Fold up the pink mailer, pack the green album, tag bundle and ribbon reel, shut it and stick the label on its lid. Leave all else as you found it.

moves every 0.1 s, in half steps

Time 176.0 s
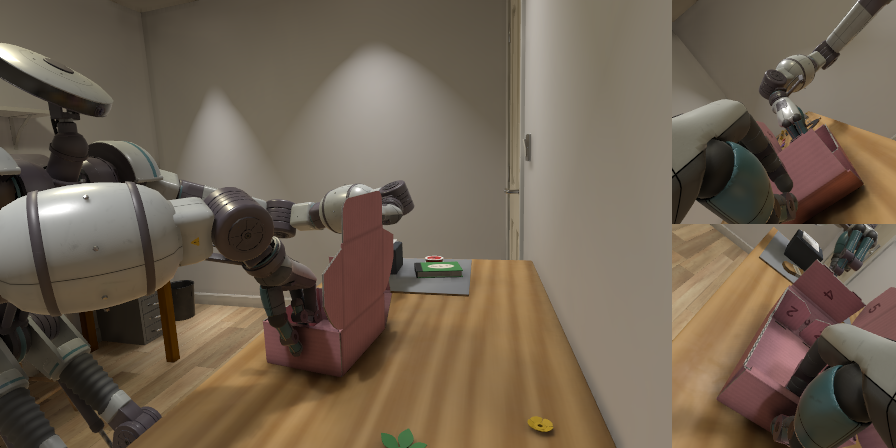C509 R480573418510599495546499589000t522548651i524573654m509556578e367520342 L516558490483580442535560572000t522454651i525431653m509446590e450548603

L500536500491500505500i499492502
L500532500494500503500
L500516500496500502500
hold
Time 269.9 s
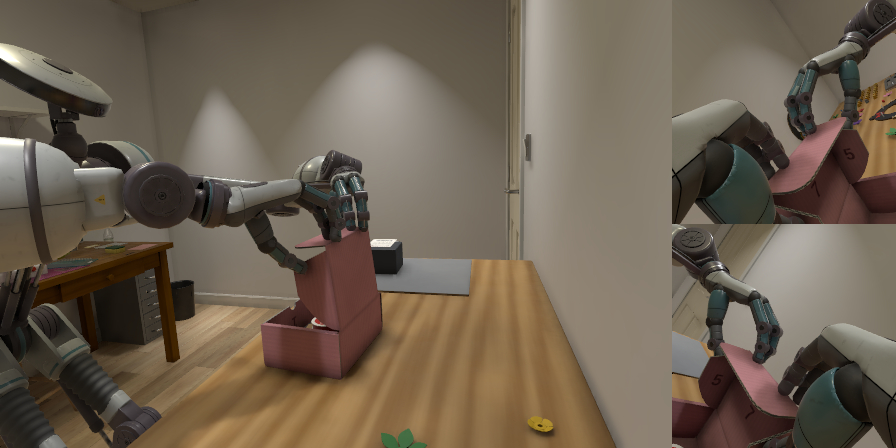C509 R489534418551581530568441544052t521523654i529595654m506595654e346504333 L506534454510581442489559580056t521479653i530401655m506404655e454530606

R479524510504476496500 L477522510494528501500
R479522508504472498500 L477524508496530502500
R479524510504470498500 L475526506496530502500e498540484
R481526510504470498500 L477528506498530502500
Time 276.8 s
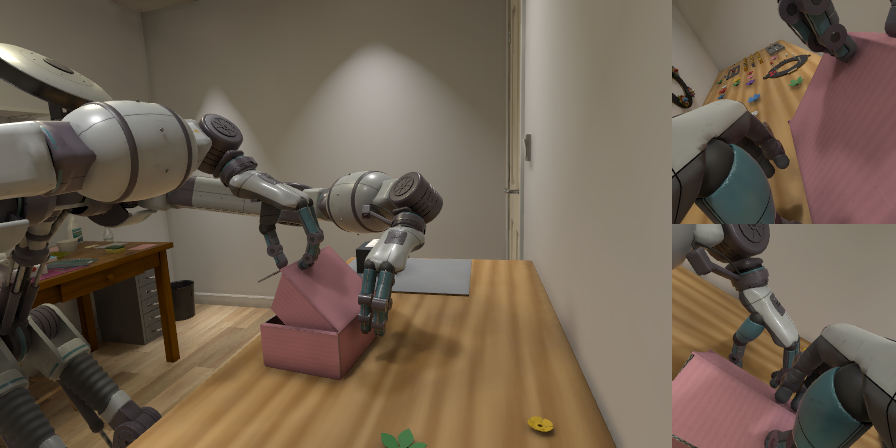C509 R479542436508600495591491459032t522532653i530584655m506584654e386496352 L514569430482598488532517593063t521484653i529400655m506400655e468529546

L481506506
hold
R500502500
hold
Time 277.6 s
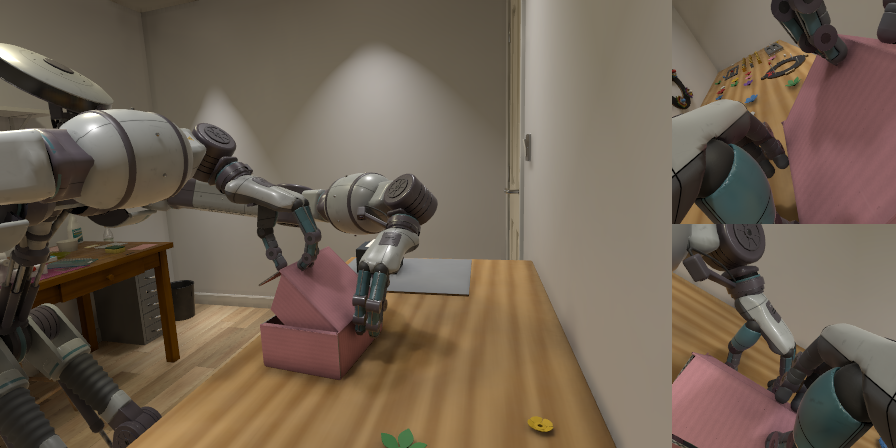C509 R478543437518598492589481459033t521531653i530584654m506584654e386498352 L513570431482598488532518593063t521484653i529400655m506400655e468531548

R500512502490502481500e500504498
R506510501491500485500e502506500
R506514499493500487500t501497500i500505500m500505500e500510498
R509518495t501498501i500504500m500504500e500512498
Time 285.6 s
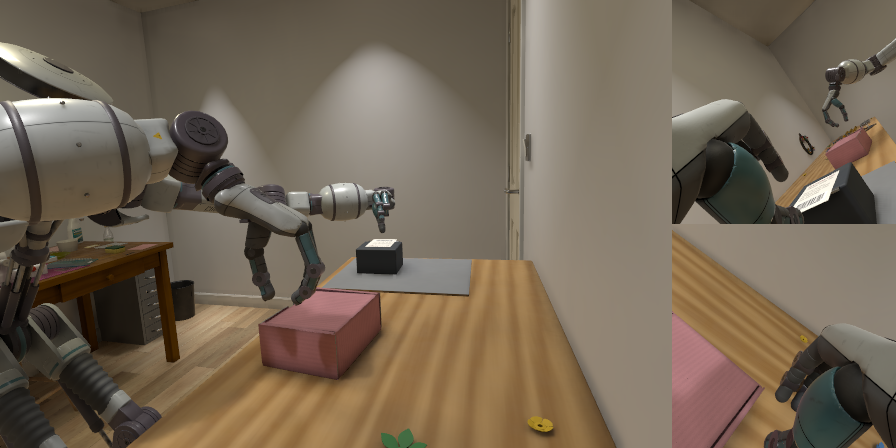C509 R477547408500600499597500474034t522531654i530585654m506585654e364498340 L535554598496564423505577564018t522469653i523415655m508445593e439536625

L498518480
L496534459
L497540451
L496534455e486538501
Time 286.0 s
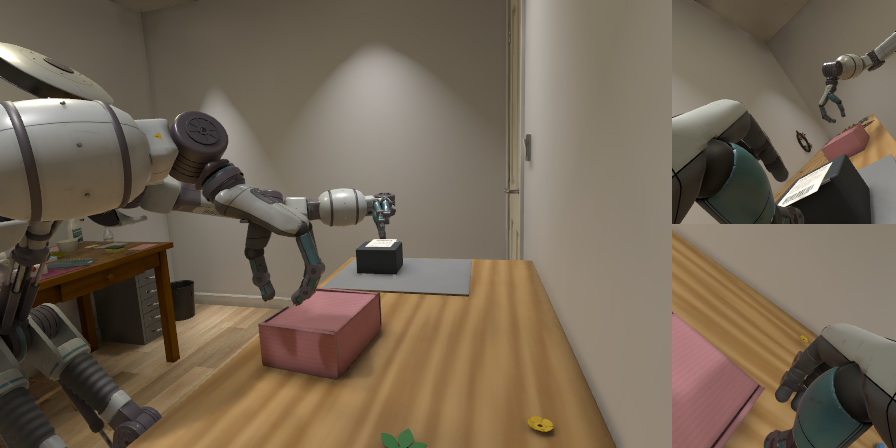C509 R477547409500600499597500474034t522531654i530585654m506585654e364499340 L535560591496565424504576564018t522469653i523415655m508445593e436540627

L496524457e488538497
L498516464
L499508466
L497508470
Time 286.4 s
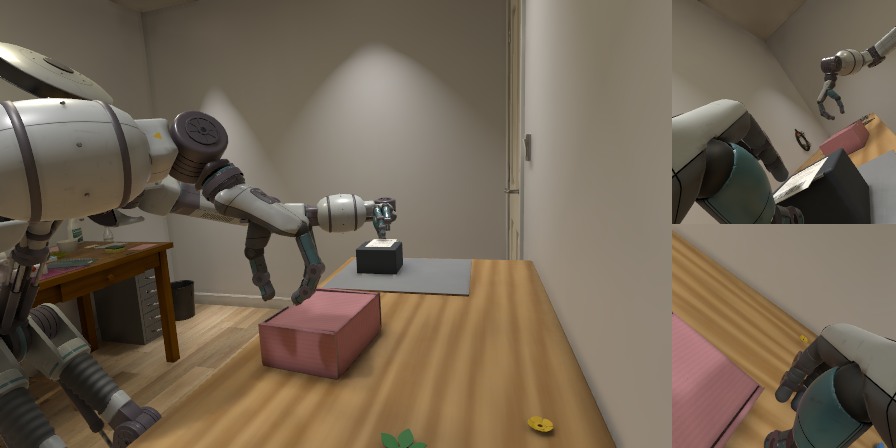C509 R477547409500600499597500474034t522531654i530585654m506585654e364498340 L534563584496564424504576564018t522469653i523415655m508445593e434546626

L498504480
hold
hold
hold
Lt500495500i501504500
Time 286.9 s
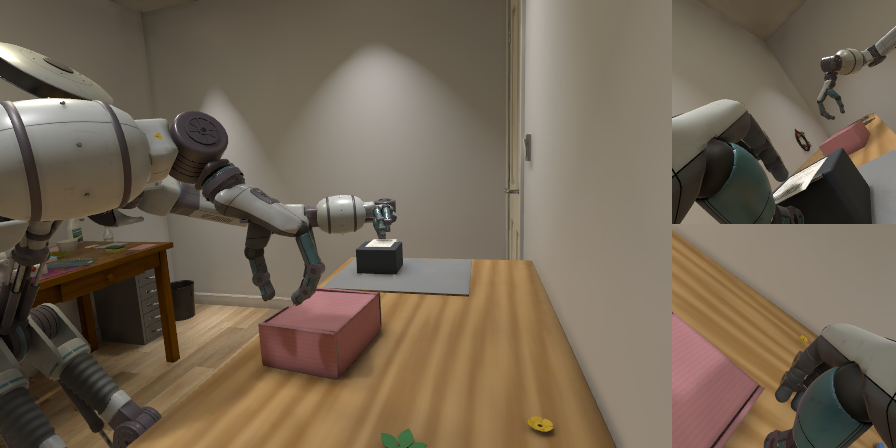C509 R477547409500600499597500474034t522531654i530585654m506585654e364498340 L534564581496564423504577564018t522469653i523415655m508445593e433547627

Lt500494500i501506500
Lt500494500
Lt500495500i500506500
Lt500495500i500505500
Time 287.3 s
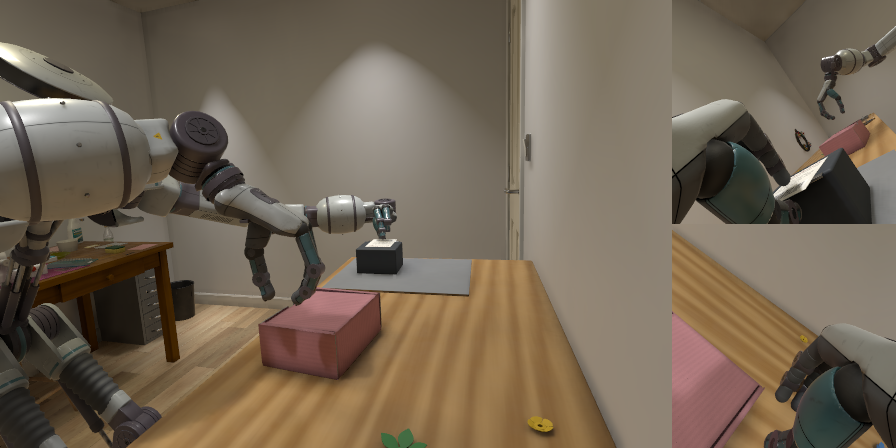C509 R477547409500600499597500474034t522531654i530585654m506585654e364498340 L534564581496564423504577564007t522462653i524423655m508445593e433547626

Lt499495500i500506500
Lt500495500i501506500
Lt500495500i501506500
Lt500495500i501506500
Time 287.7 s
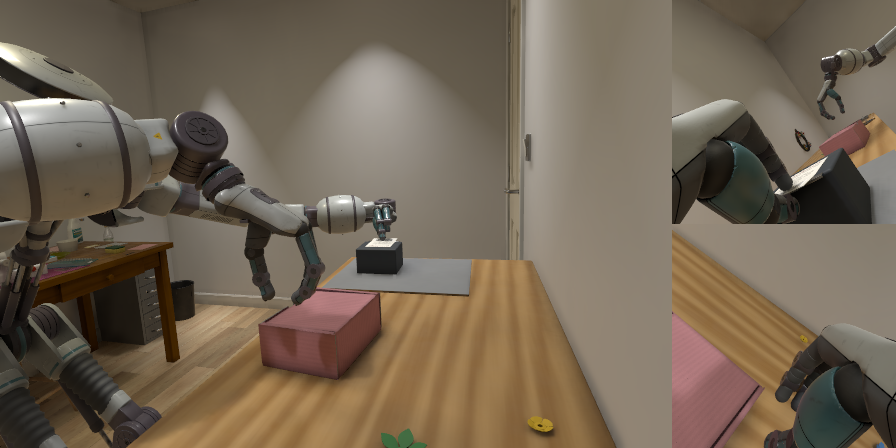C509 R477547409500600499597500474034t522531654i530585654m506585654e364498340 L534564581496564423504577564000t522456654i524429656m508445593e433547626

Lt500495500i500501500
Lt500497499i501505499
Lt500494498i501509497m500500497
Lt501491496i502514495m500501496
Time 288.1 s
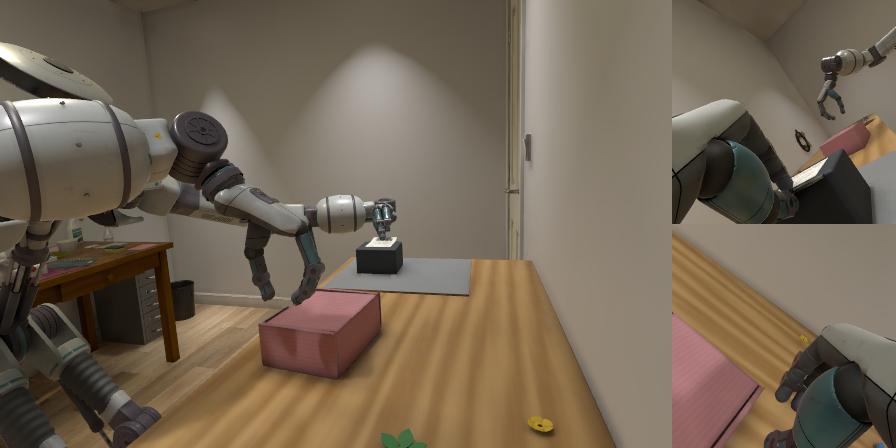C509 R477547408500600499597500474034t522531654i530585654m506585654e364498340 L534563581496564423505577564000t522452653i524430656m508445591e433547626

Li502514495
Lm500500496
Li502512496m500500496
Lm500500496
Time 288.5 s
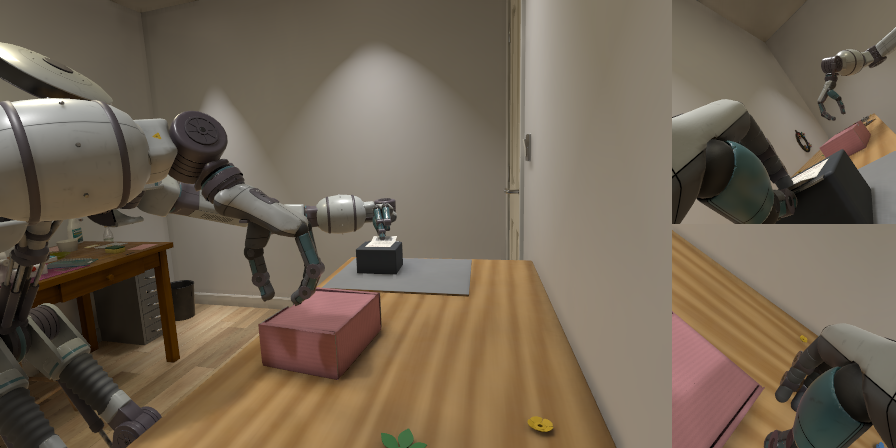C509 R477547408500600499597500474034t522531654i530585654m506585654e364498340 L534563581496564423505577564000t522450652i524431655m508446586e433547626

Lm500500496
Lm500500496
L500502502m500500496
L500498502m500500497
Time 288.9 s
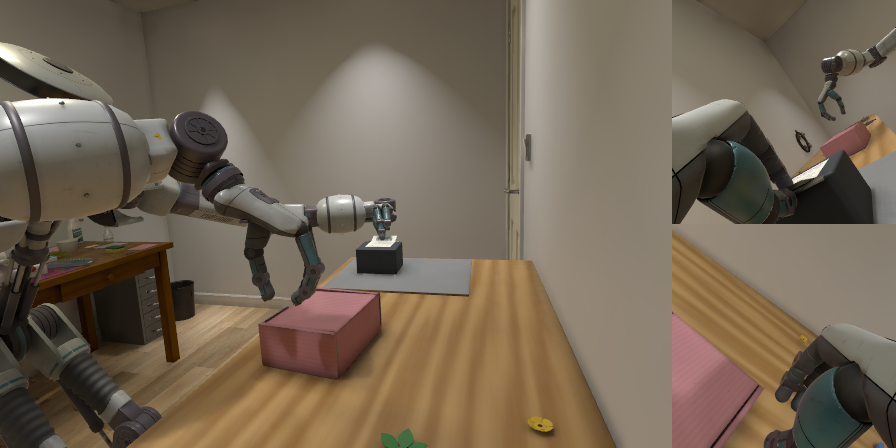C509 R477547408500600499597500474034t522531654i530585654m506585654e364498340 L534563581496564423505577564000t522450652i524431655m508446582e433547627

R500500500 L500492502i502513495m500499497
L500486502
L502478504m500499499
L502466504
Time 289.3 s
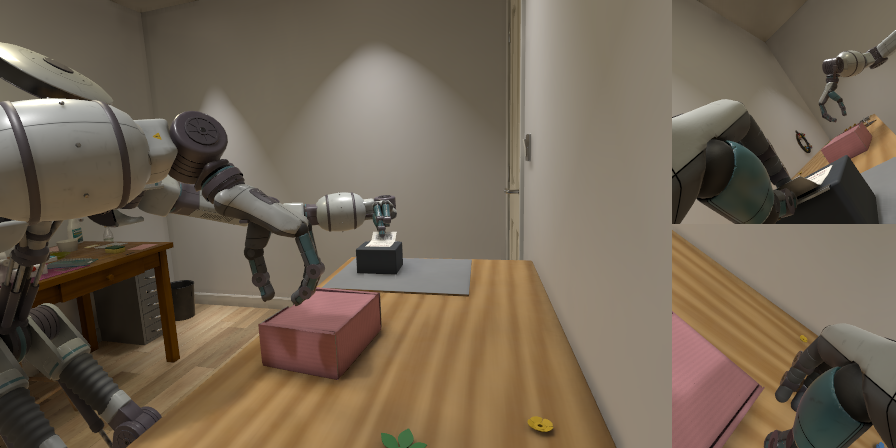C509 R477547408500600499597500474034t522531654i530585654m506585654e363499339 L534559581496564423504577564000t522451652i525435654m508445579e433546627

L500454504i501508497
L500440502
L500428500t501493498e501472512
L500422500e501468512
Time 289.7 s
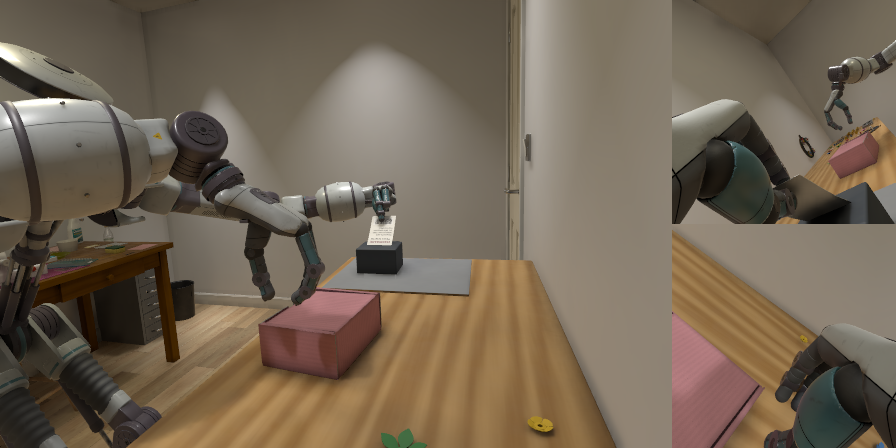C509 R477547408500600499597500474034t522531654i530585654m506585654e364499340 L534546581496565424504576564000t522451652i525435654m508445579e433542629

L500438500
L500470500
L500494500
hold
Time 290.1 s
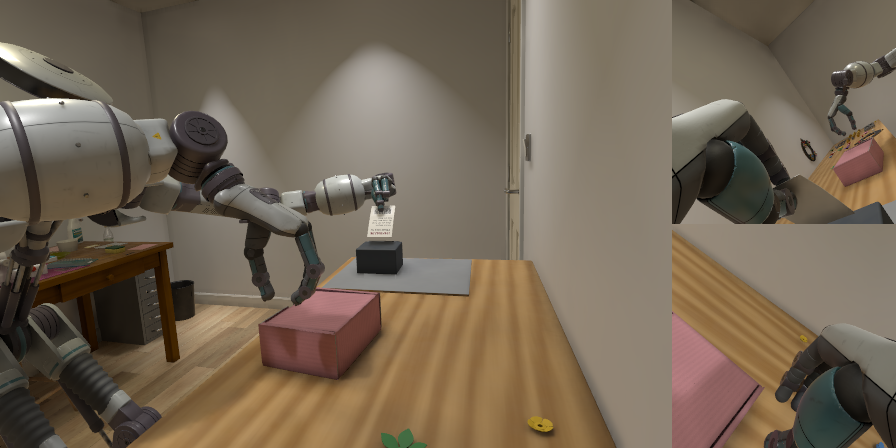C509 R477547408500600499597500474034t522531654i530585654m506585654e363499339 L534540581496565424504576564000t522451652i525435654m508445579e433539630

hold
L496466480
L488438457e500502504
L479450428504502498500e492512503
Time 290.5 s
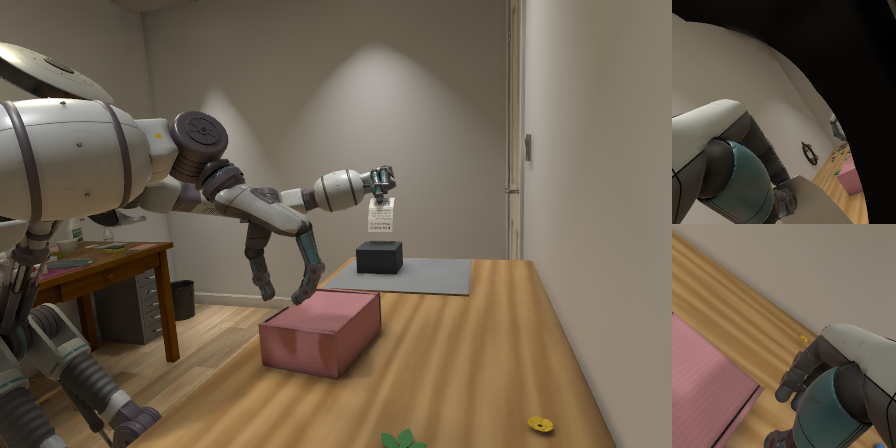C509 R477547408500600499597500474034t522531654i530585654m506585654e364499340 L532532575496565424505576565000t522451652i525435654m508445579e433539631

L473484405504502498500e487520505
L472500395502504498500e488520503
L470504395502504498500e492518501
L470504395502502498500e496518498
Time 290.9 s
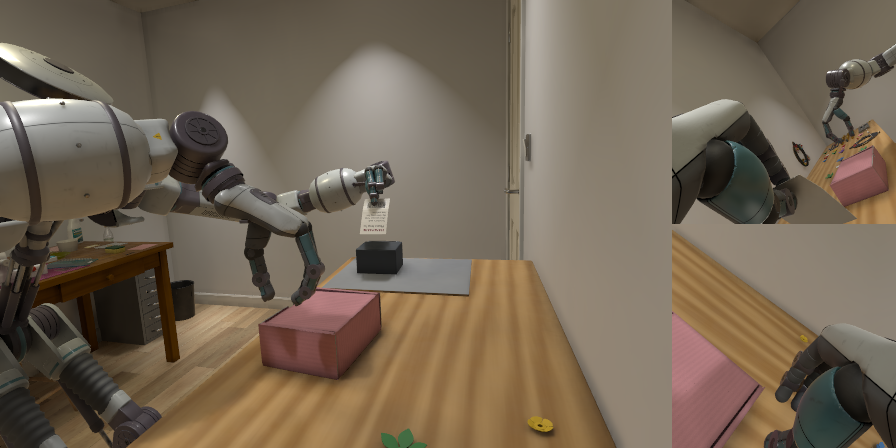C509 R477547408500600499597500474034t522531654i530585654m506585654e364499340 L526532553495568426508574567000t522451652i525435654m508445579e431543631

L470500395502502498500e501516492
L470500395502502498500e507514487
L470502393504502500500e510514483
L470504393504504500500e514514477
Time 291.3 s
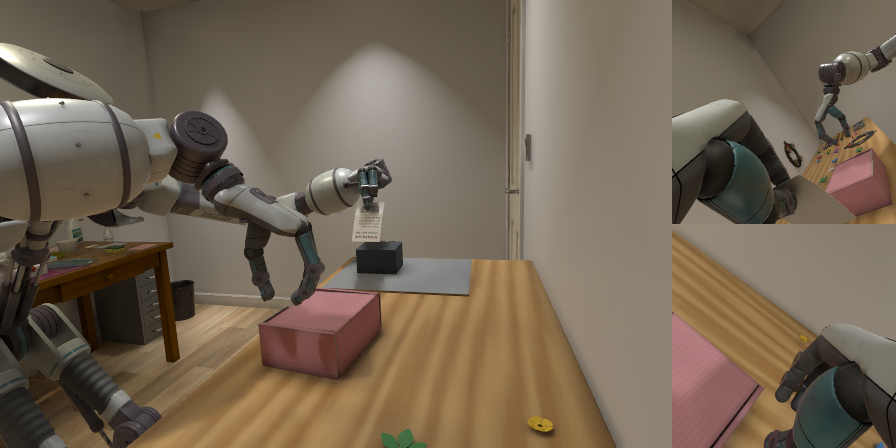C509 R477547408500600499597500474034t522531654i530585654m506585654e364499340 L520531530494570429509571569000t522451652i525435654m508445579e432545628

L470502393502504498500e519514472
L470502395502502498500e519514472
L470502393502502498500e521516466
L470502393504502498500e526512462
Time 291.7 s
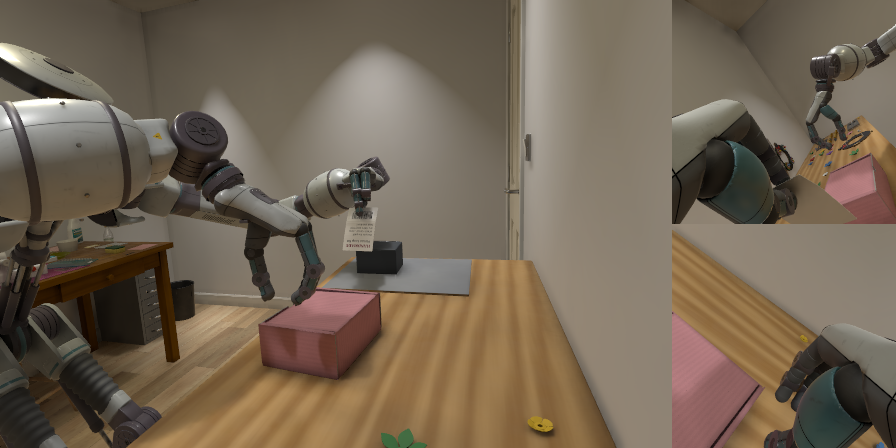C509 R477547408500600499597500474034t522531654i530585654m506585654e364499340 L513532507493572431512569571000t522451652i525435654m508445579e437548622

L470502393504502498500e528508459
L470500395502502498500e528508457
L470500395502504498500e531508451
L472502393502504498500e533506447
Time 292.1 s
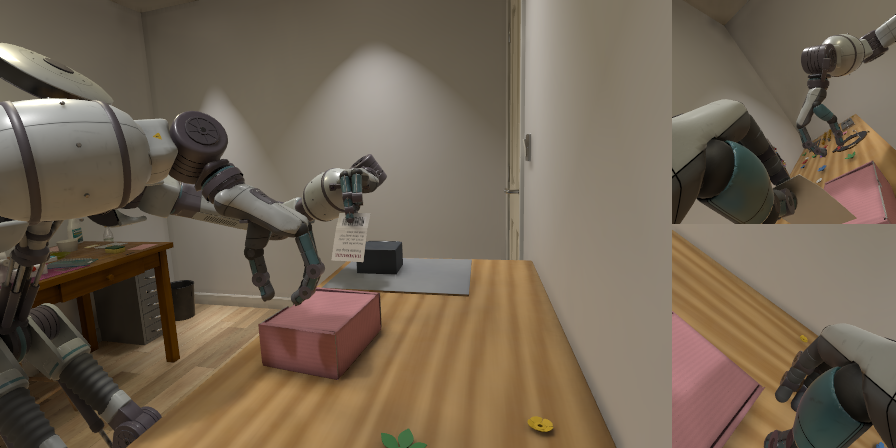C509 R477547408500600499597500474034t522531654i530585654m506585654e364499340 L507532485492574433514567573000t522451652i525435654m508445579e443550612

L470502393504502498500e531502447
L470502399e529502447
L469502403502502498500e527502446
L469508411e523504450
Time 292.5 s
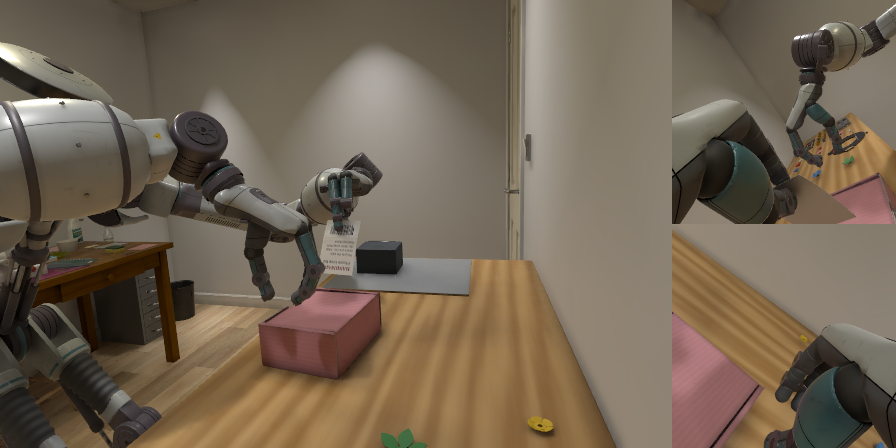C509 R477547408500600499597500474034t522531654i530585654m506585654e364499340 L500533463491576435516565574000t522451652i525435654m508445579e450550601

L470508419
L467510424500500500500
L467512428
L467514430e513504465
